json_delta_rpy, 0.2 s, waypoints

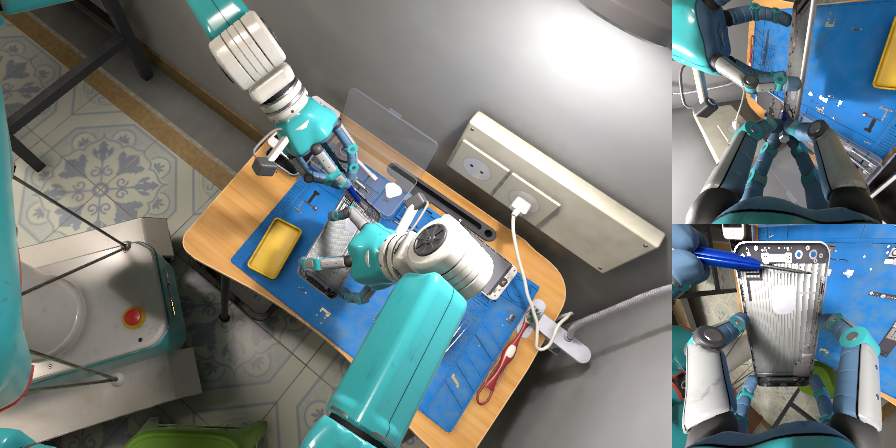R 571 -142 130, -39 41 -82, -12 -91 -40, 96, tips 0 -55 124, 53 0 124, 0 54 123, -56 0 124. L 603 -46 172, 42 -57 -71, -90 -16 -40, 4, tips 0 8 123, 9 0 123, 0 -9 123, -10 0 124. Base. Camera 474 -329 785, 15 33 -93, 95 -30 5

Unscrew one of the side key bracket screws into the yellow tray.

{"right": {"position": {"x": 0.0, "y": 0.0, "z": 0.1}, "grip": 0.64, "thumb": {"thumb_x": 0.0, "thumb_y": 15.9, "thumb_z": -0.1}, "index": {"index_x": -26.9, "index_y": 0.0, "index_z": -3.0}, "middle": {"middle_x": 0.0, "middle_y": -29.0, "middle_z": -3.0}, "ring": {"ring_x": 29.0, "ring_y": 0.0, "ring_z": -2.0}}, "left": {"position": {"x": -0.1, "y": -0.6, "z": -0.7}, "rotation": {"roll": 9.1, "pitch": -10.3, "yaw": -14.1}, "grip": 0.00, "thumb": {"thumb_x": -1.0, "thumb_y": -9.6, "thumb_z": -5.6}, "index": {"index_x": -10.9, "index_y": 1.0, "index_z": -5.3}, "middle": {"middle_x": -2.0, "middle_y": 11.1, "middle_z": -6.0}, "ring": {"ring_x": 14.0, "ring_y": 1.0, "ring_z": -8.0}}}
